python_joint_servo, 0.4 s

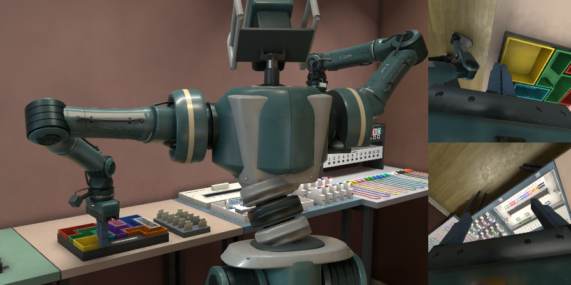R joints -19 132 30 112 -52 80 -143, 385 -288 317, 0 0 -100, 0 100 0, 110. L joints 69 111 -104 136 69 -62 -37, 199 413 40, 0 0 -100, 92 39 0, 1. Torso joints 312. Base. Camera -1175 444 516, 96 -24 -15, -24 -97 0
right.servo_j([-0.335, 2.304, 0.522, 1.955, -0.902, 1.393, -2.501])
right.gripper.move(0.110)
left.servo_j([1.201, 1.929, -1.812, 2.374, 1.210, -1.078, -0.648])
left.gripper.move(0.001)
torso.move(0.312)
base.move(0.000, 0.000, 0.000)

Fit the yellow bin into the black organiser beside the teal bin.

left.servo_j([1.207, 1.953, -1.775, 2.393, 1.243, -1.109, -0.666])
left.gripper.move(0.016)
